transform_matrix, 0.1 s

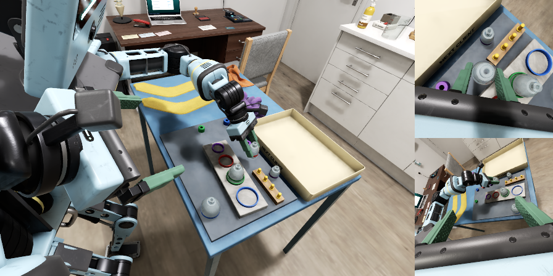R 317 -166 420, 58 64 -50, 49 -77 -41, 110. L 602 95 92, 44 -36 -82, -64 -77 -1, 41. Base. Camera 356 -393 638, 12 70 -70, 99 -11 7
right matrix: 0.645 0.492 0.584 0.317 0.008 -0.769 0.639 -0.166 0.764 -0.408 -0.500 0.420; gripper: 0.110
left matrix: 0.625 -0.641 0.445 0.602 -0.527 -0.768 -0.365 0.095 0.575 -0.006 -0.818 0.092; gripper: 0.041
base: 0.000 0.000 0.000

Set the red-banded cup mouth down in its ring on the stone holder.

left matrix: 0.696 -0.520 0.495 0.573 -0.429 -0.854 -0.295 0.094 0.576 -0.007 -0.817 0.104; gripper: 0.037
